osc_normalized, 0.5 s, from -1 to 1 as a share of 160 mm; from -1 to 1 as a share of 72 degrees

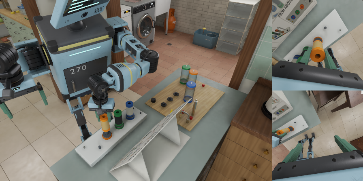R 392 -331 1183, 0 0 -100, 0 -100 0, 110. L 425 -64 985, 0 0 -100, -64 -77 0, 41. Base. Camera 1023 -263 1650, -65 42 -63, 56 83 -2

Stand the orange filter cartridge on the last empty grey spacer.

[0.000, 0.000, 0.000, 0.000, 0.000, 0.000, -1.00, -0.007, -0.008, -0.142, 0.000, 0.000, 0.000, 0.46, 0.000, 0.000, 0.000]
